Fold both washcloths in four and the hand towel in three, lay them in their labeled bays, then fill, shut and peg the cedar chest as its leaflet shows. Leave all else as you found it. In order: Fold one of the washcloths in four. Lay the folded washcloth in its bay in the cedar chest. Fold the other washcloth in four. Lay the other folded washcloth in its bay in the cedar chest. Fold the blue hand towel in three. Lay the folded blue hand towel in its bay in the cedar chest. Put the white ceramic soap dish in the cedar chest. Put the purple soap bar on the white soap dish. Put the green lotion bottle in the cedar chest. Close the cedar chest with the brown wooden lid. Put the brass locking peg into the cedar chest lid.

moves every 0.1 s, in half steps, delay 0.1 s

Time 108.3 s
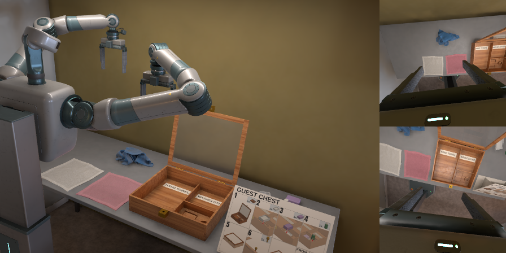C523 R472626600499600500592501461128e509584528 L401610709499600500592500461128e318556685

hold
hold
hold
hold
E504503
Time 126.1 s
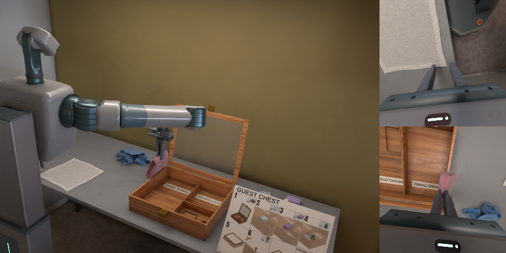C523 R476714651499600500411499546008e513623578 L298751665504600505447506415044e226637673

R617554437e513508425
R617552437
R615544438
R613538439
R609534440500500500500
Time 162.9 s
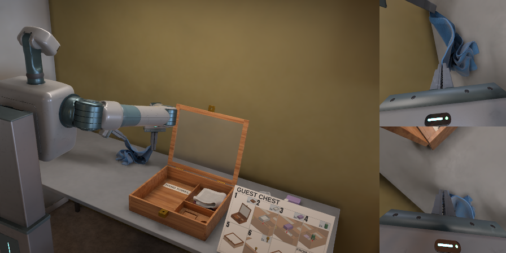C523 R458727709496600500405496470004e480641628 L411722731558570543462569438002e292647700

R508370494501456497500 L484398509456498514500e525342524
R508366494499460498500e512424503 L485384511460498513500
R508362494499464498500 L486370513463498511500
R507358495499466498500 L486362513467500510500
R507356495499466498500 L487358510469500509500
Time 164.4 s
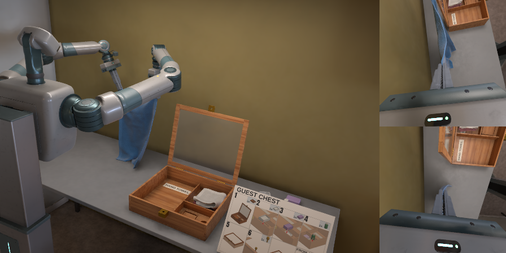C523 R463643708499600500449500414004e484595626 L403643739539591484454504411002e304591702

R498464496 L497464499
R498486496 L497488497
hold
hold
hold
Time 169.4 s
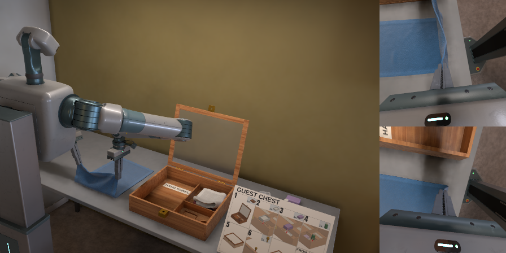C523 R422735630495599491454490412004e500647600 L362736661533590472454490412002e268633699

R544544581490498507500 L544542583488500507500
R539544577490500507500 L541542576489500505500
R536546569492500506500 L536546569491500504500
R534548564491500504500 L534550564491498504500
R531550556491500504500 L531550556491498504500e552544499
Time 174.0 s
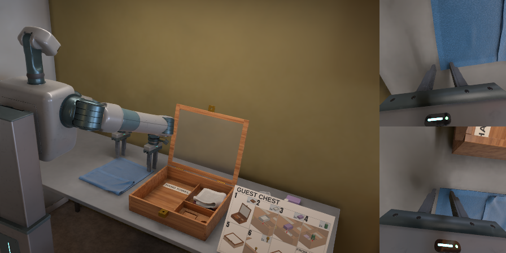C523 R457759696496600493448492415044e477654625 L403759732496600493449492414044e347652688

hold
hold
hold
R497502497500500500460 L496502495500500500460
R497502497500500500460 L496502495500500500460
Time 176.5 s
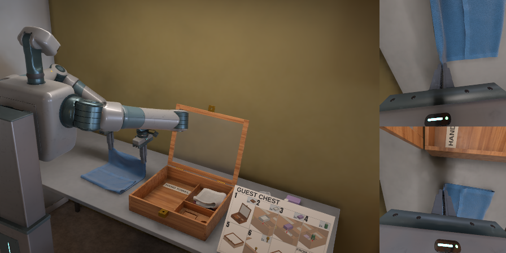C523 R446735677504600506449507414004e495639611 L391734712503600506449507414004e318618704

R440486401512500493500 L436484397511500491500
R442508401512500493500 L435508395512500493500
R442524401512500493500 L436526397512500493500
R444540404512500493500 L439544398510500493500
R446554410510500493500e483566492 L441560403510500493500e458600494
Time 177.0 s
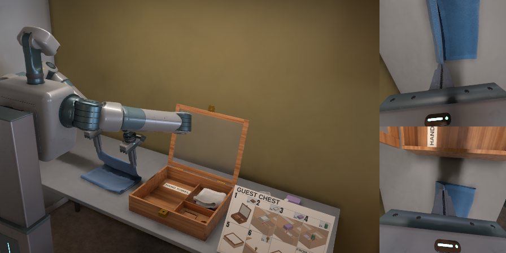C523 R435733657509599515449517416004e498642606 L378731692509599515449517416004e306617705

R449568417508500494500e477572492 L447574412508500494500e464618492
R455578426507500495500e473578492 L451586421507498495500e471620484
R462580436506500498500e473576488 L458586433505500496500e480608478
R467574444506500498500 L464580441505500496500e469608474
R476554460 L474558459e470586476
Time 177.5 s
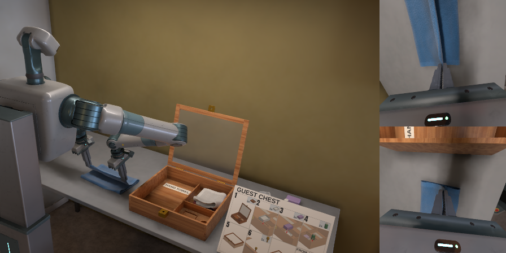C523 R425747641512597520450524417004e494656603 L367747674512597520450523416004e300638703

R485530476 Le478554483
hold
hold
hold
hold
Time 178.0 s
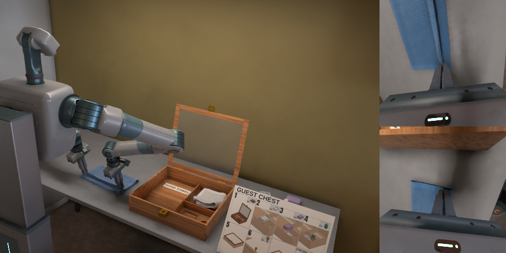C523 R422754636513597522450525417004e492663602 L364754669513597521450525417004e295649700

hold
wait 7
R499500498502500499540 L499500498502500499540
R499500498502500499540 L499500498502500499540
R499500498500500500540 L499500498500500500540
R499498498500500500528 L499498498500500500525
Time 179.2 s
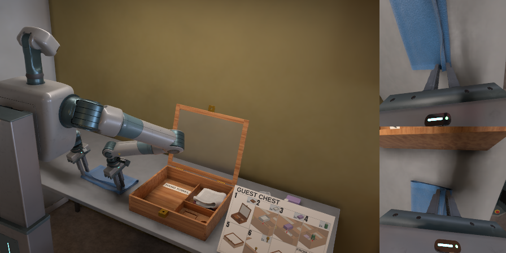C523 R422754636513597522450526417034e492663602 L364754669514597522450525417037e295649700

hold
hold
R498492496 L498494494
R492478486 L491478484
R483462477496500502500 L485462476497500503500
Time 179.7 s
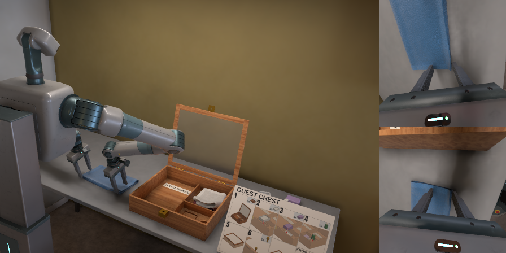C523 R422754636513597522450526417062e492663602 L364754669513597521450525417062e295649700

R479450476487500506500 L485450474489500509500
R476456484479500511500 L492456477480500513500
R471490499476500515500 L502490484476500515500
R471528508476500515500 L509528492478500514500
R474552511 L510552493485500511500
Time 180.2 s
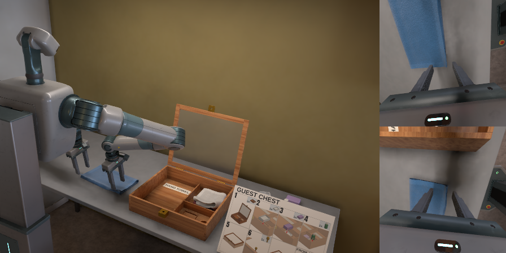C523 R419747633508599513449516415062e492659604 L362747665508599513449515415062e296643702

R483558507e479522511 L507558497
R490558502 L503556497
R497550499 L499550498
R497534499500500500500 L498534496
hold
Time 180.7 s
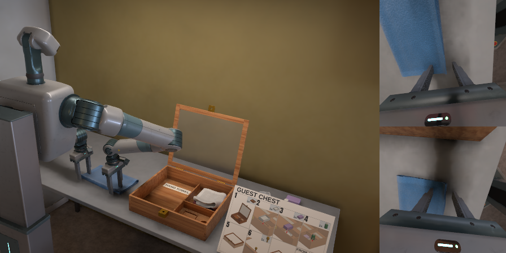C523 R415758635504600506449507414062e489663606 L364758665503600506449507414062e300648700

hold
hold
hold
R499504498498500501460 L499506498498500501460
R499504498498500501460 L499504498498500501460
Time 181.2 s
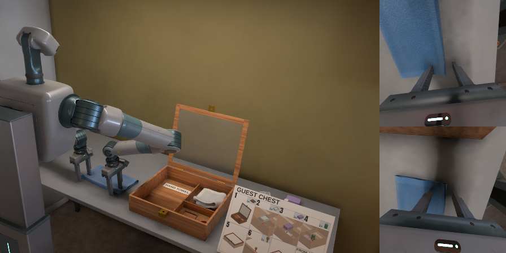C523 R415760635505600507449508415062e488664606 L364760665504600508449508414062e300650700

R498504494498500501460 L498504496498500501460
R499506492496500502490 L495506493496500502490
R499508492496500502495 L493508494496500502490
R500508496498500501493 L493508494496500502490
L494508496498500501493
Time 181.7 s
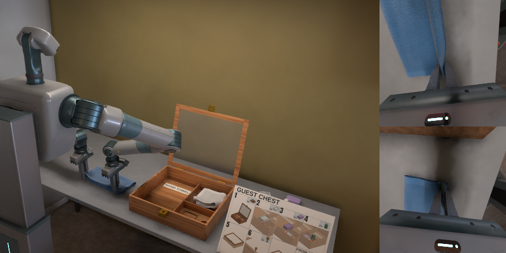C523 R415759635504600507449508415008e488664606 L364759665504600507449509414015e300650700

L494508496499500503493
L494508496499500503494
L494508496499500503494
L494508496498500501494
hold
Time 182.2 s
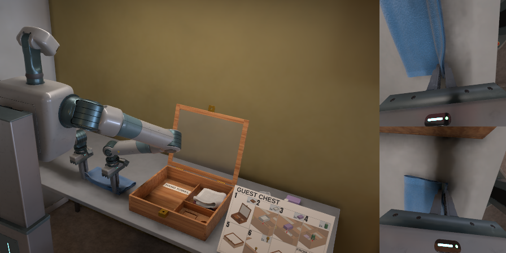C523 R415759635504600507449508415009e488664606 L364759665504600508449509415012e300650700

hold
hold
L494508496497500503500
hold
hold
hold
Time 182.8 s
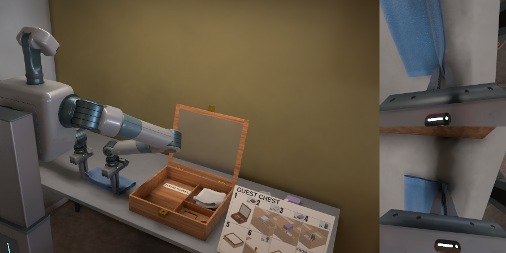C523 R415759635504600507449508415009e488664606 L364759665504600507449508415012e300650700

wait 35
R499506494 L494506496
hold
hold
R506482504496500502500 L500482504e508478508
R512458512494500502500 L506458515497500503500
R517428525494498502500 L514428527495500504500
R521408534493498505500 L519408533493498505500
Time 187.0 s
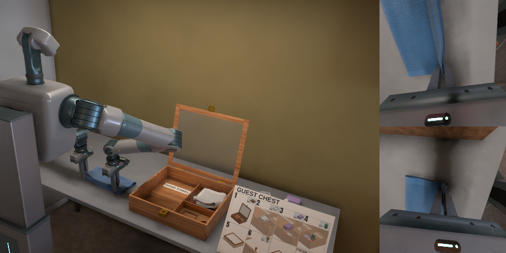C523 R416757636504600506449507415009e489663606 L365757666504600506449507414011e300647701

R521400539493498505500e525420518 L519396535493498505500
R520400546493496503500e519418524 L516394532493496505500
R515402556494486502500e510416533 L507398525494486502500
R512404569496474502500 L496404517496472502500
R508408584496458502500 L483412507498458501500
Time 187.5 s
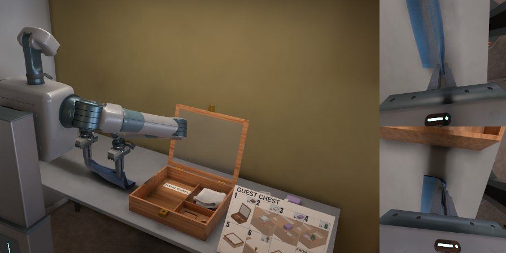C523 R420738645501600502451502413009e494648610 L368737673500600502451502413011e300631704

R502412595497446499500 L474416500498448501500
R496420608499440498500 L467420494500440500500e459458500
R492428612500438500500 L464424492500438500500
R486440615500436500500 L471438488500436500500
R481452613500436500500 L479456487498436501500
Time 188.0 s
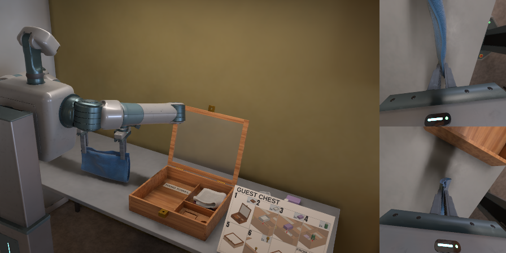C523 R421721664500600500484500401009e490632620 L364720673500600501484501401011e292621705

R476466612502436499500 L488472488498436501500
R472476612502436499500 L493482488500438500500
R466480613503436501500 L495486489500438500500e499504498
R460482611503436501500 L501486491500438500500
R454484607502436499500 L507486495500436500500
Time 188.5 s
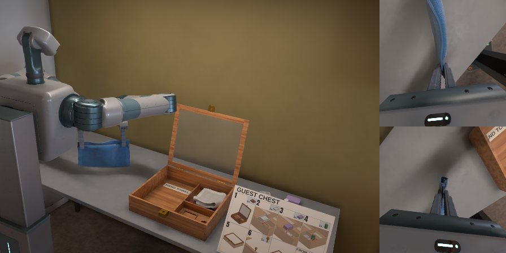C523 R416714688500600500528500404009e478627633 L361714671500600500528500404011e288620704

R452484606502436499500 L514484496500436500500
R446486603502436499500 L519486498500436500500
R445486600502436499500 L522486499500438500500
R447486590502442499500 L522488501500444500500
R455488574502450499500 L520488500500452500500
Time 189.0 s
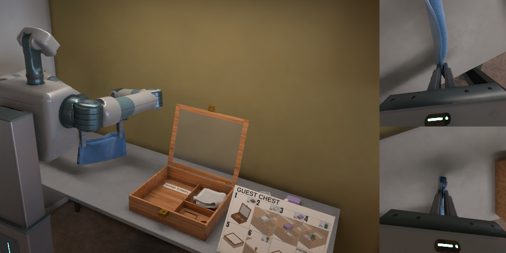C523 R406711710500600500567500426009e459626646 L363711671500600500567500426010e289621705

R470492548503468501500 L513492499500468500500
R486496523503482501500
hold
hold
hold
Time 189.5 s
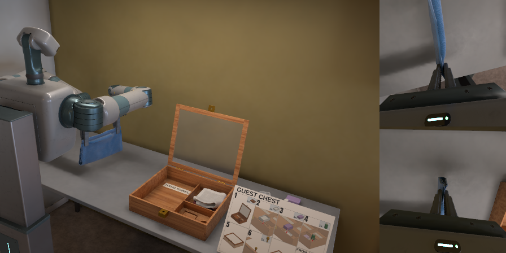C523 R400710720500600500582500443009e448627651 L366710672500600499582500442010e291621705

hold
hold
B499497501
B497490502
R502496495 L502498495501498502500 B495480504
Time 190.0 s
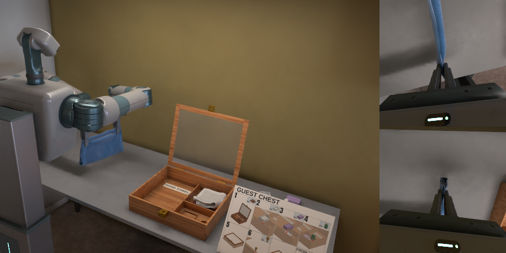C523 R400710720500600500582500443009e448627650 L366710672500600499582500442010e291621704

B492469505
B490460506
B488452508
B486446510
B485441511
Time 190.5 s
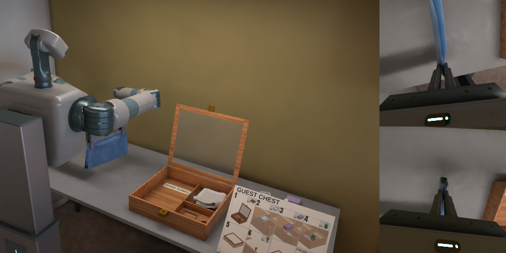C523 R411710710500600500583500444009e461626641 L378710661499600500583500444010e304621693

B484437511
B484434511
B483433512
B483433512
B484435511
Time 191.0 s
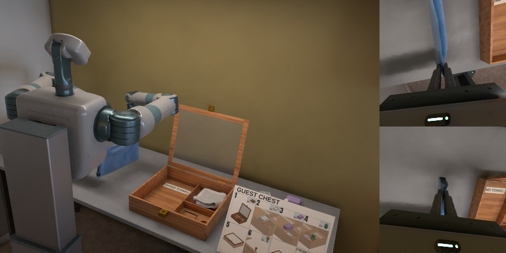C523 R433710692500600500585500448009e485627625 L402710641499600500585500448010e325621670

B485439510
B486444510
B487449509
B489456508
B491465506
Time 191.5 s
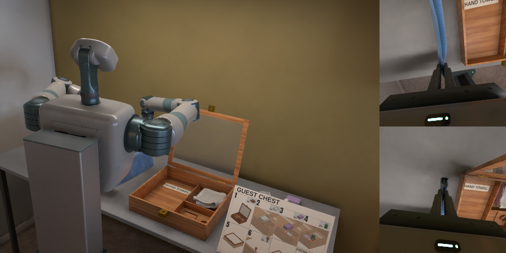C523 R454710675499600500587501451009e509627611 L425710623499600500587501451010e347621649

B493475504
B495484503
hold
hold
hold
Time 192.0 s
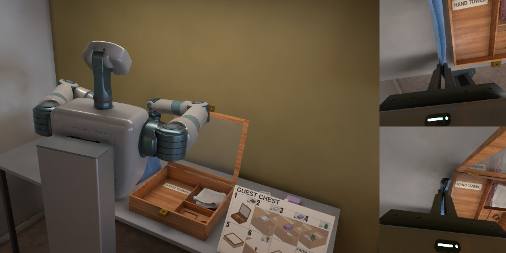C523 R463710669499600501588501453009e518627606 L434710617499600500588501453010e356621641

hold
hold
hold
hold
hold
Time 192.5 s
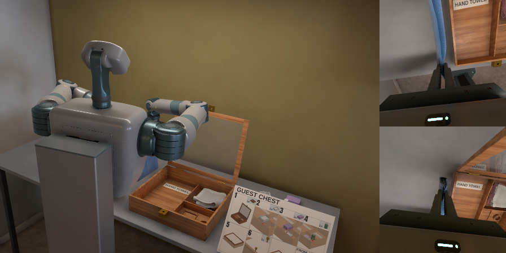C523 R462710669500600500588501453009e518627606 L434710617499600500588500453010e356621641

hold
hold
hold
R523506485 L525506484
R545516474 L546516474
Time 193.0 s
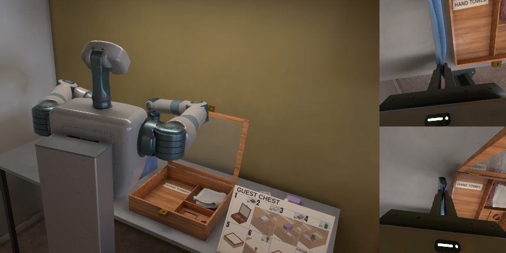C523 R462710669500600500588500453009e518627606 L433710617499600500588500453010e356621641

R566528464500498500500 L570528461502498499500
R577534458 L579534456
R579540456502498506500 L581540455503498503500
R577544457505498509500 L577546457505498509500
R575548457506500513500 L575550457508500512500e631536493
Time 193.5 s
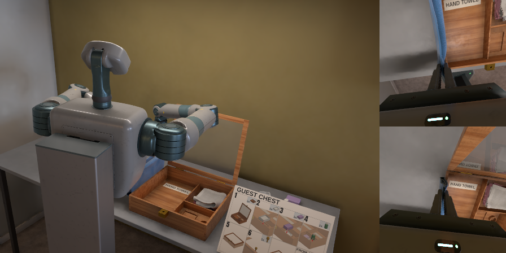C523 R475717662499600501588502453009e535630600 L447716610498600500588502453010e376629643

R571552458508500514500 L573552458508500512500
R570556461508500514500 L570554461508500514500
R565558464508500514500 L566558462508500514500
R559560468506498513500 L559560466508500512500
R552562470505498511500 L552562470507500508500
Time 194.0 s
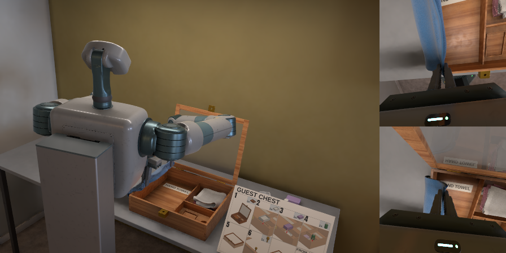C523 R489728655489599506588513454009e552638588 L462728602488599505588513454010e401638638

R546564474505500509500 L546564474506500507500
R543564475505500509500 L543566475506500507500
R541564475505500509500 L541566475505500509500e568542463
R543564475504500507500 L541564475505500509500
R543560475504500505500 L543558475
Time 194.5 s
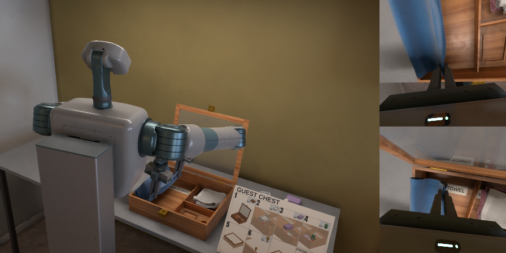C523 R498740650483598509587519454008e559645581 L471740598483598509587519454010e414646632

R543554475503500503500 L543552475503500503500
R541548475 L541548475
R539540478 L539542478
R527528484 L527528484
R516514489 L514514490
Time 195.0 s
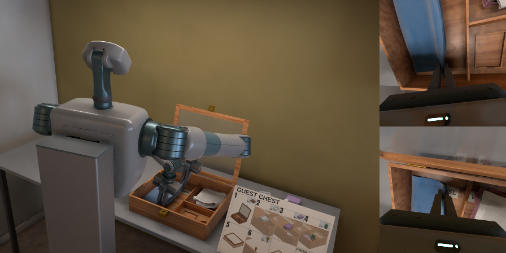C523 R507752645480597510586522455008e564651574 L480752593480597510586522455010e425654624

L503504495
hold
hold
hold
R498498499500500500526 L498498499500500500524
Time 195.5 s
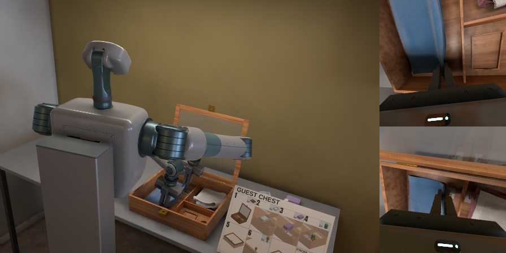C523 R509754644480597511586522455008e565652572 L482754592480598510586522455010e426655623

hold
L498498499
hold
hold
hold
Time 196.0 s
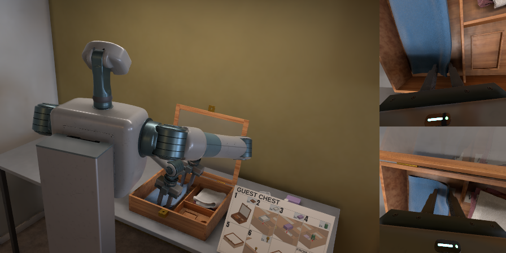C523 R509754644480597510586522455034e565652572 L482754592480598510586522455034e426655623

R501484498 L501486498
R507462494500502500500 L505464496
R507432496499512498500 L505434496499498498500e503460516
R503406497495526497500 L499406496499494496500e495446524
R494388495493540496500 L487390504499490496500e475434536
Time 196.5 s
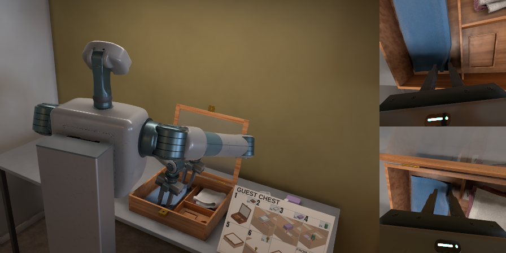C523 R510747644481598511585522452034e567649572 L483747591481598510587522455034e427653624

R486378489490546495500 L469384513498488494500e457432544
R484388480490546495500 L443396527498486494500e432436551
R484408473492540494500 L418414541498486494500e404446555
R486426467493534496500 L400436550498486494500e383452555
R484438461494530495500 L389450556498486494500
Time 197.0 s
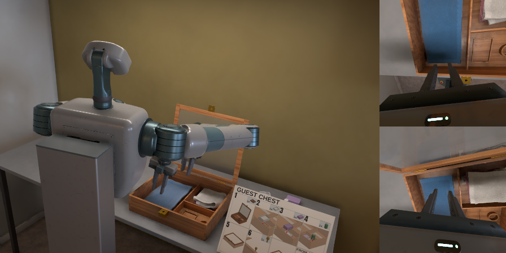C523 R508725640488599510566516426034e571635572 L471726597485599507592517464034e412638635

R485444456495528497500 L383458557498486494500
R485446455495526497500 L382460560498488494500
R484448453495526497500e508468498 L382462560499488496500
R484448453495526497500 L382462560499488496500
R484448453493526498500 L382462560499488496500
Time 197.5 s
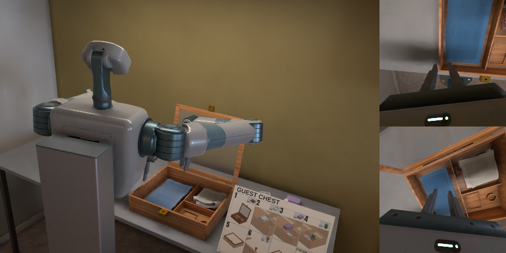C523 R506715633491599509552512415034e573631571 L451718609488599505595513471034e388632642

R484448453493526498500 L380462558498486494500e343464496
R484448453493528498500 L382462560498486494500e344458488
R484448453495528497500 L382462560498486494500
R484448453494528495500 L382462560498488494500
R485448450494526495500 L382462560498488494500
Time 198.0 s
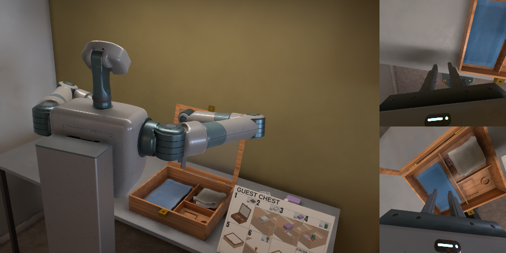C523 R503704623494600507535508407034e574624570 L427711621492600503598508480034e356624641

R485448450495526497500 L382462560499488496500
R485448450493526498500 L384462559499488496500
R486448452493526498500 L384462559499488496500e373472437
R486448452493526498500 L384462559498486494500e380474433
R486450452495526497500e497482505 L385462561498486494500e389476428
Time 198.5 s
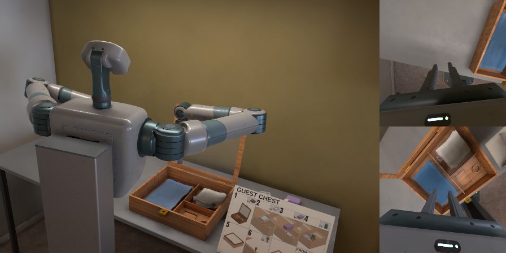C523 R500694614498600504517504402034e575619570 L403703634496600501599504488034e325618630

R486450452495526497500e493468506 L386464559498488494500e401482427
R487454456495524497500 L397466553499488496500
R489460464495520497500 L414470542499490496500
R494472473496514499500 L440478530
R497484484498508499500 L465488516
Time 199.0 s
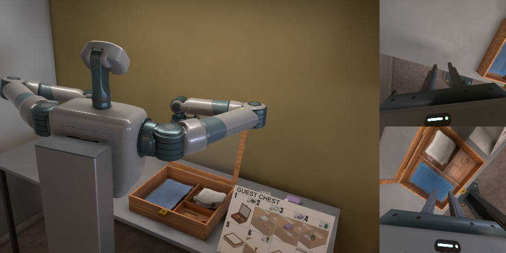C523 R497685605500600501500501400034e574613570 L382697645500600499600500496034e305614616

L487494506
hold
hold
hold
hold
hold
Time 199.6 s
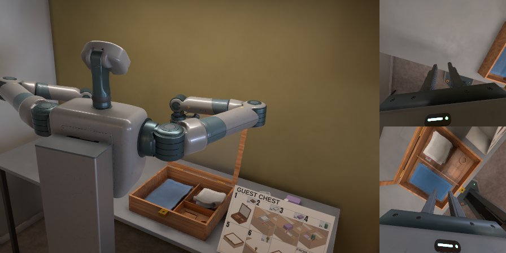C523 R496684604500600500498500400034e574611571 L379696647500600499600500497034e302614613

L503498497
R503498495 L505496494
hold
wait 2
L501498498
hold
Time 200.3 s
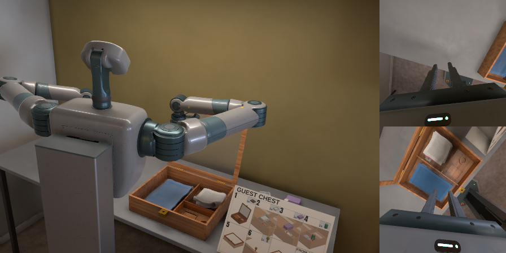C523 R497683604500600500498500400034e574611570 L379696646500600500600500497034e302614613

hold
B501495500
B501486501
B502474503
B504463504
B505454504
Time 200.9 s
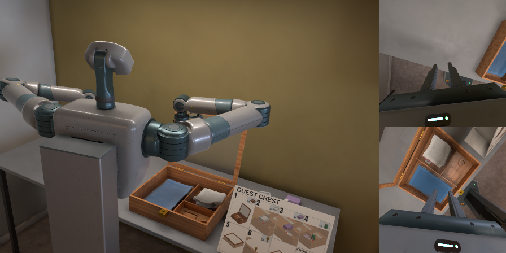C523 R502683603501600500498500400034e580611570 L385696645501600499600499498034e307614612

B506446504
B506440505
B507436506
B507434507
B507433507
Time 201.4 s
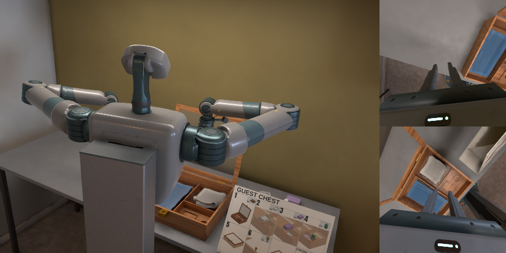C523 R536683598500600500500500400034e614611567 L417696638500600500600500500034e341614603

B507435506
B507438505
B506443505
B505449505
B504458504
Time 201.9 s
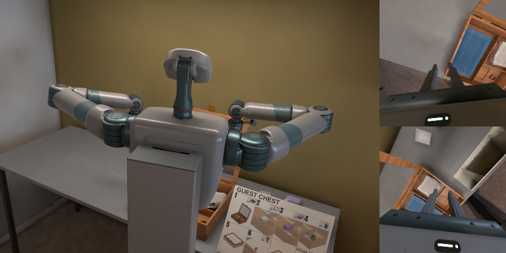C523 R564684595500600500502500400034e639611566 L444696632500600500600500502034e366614596

B503468503
B502479502
B501490501
hold
hold
